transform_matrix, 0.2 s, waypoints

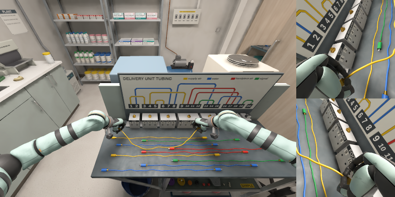R 471 -287 87, 0 0 -100, 83 56 -1, 0, tips 15 31 90, 16 45 91, 5 38 53. L 470 161 86, -1 0 -100, -81 59 1, 0, tips 15 -31 90, 16 -44 92, 6 -38 53. Base. Head 0 38. Camera 94 -1 642, 77 0 -64, 0 -100 0
right matrix: -0.563 0.827 -0.004 0.471 0.827 0.563 -0.005 -0.287 -0.001 -0.006 -1.000 0.087; gripper: 0.000; thumb: 0.015 0.031 0.090; index: 0.016 0.045 0.091; middle: 0.005 0.038 0.053
left matrix: -0.590 -0.807 -0.007 0.470 -0.808 0.590 0.001 0.161 0.003 0.006 -1.000 0.086; gripper: 0.000; thumb: 0.015 -0.031 0.090; index: 0.016 -0.044 0.092; middle: 0.006 -0.038 0.053
base: 0.000 0.000 0.000
head: 0.000 0.662

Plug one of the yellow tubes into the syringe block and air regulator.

right matrix: -0.765 0.644 -0.005 0.473 0.644 0.765 0.001 -0.232 0.005 -0.002 -1.000 0.078; thumb: 0.016 0.035 0.088; index: 0.017 0.040 0.089; middle: 0.005 0.037 0.053
left matrix: -0.800 -0.600 -0.008 0.472 -0.600 0.800 -0.003 0.142 0.008 0.002 -1.000 0.079; thumb: 0.015 -0.036 0.088; index: 0.017 -0.039 0.088; middle: 0.005 -0.037 0.053
head: -0.001 0.660
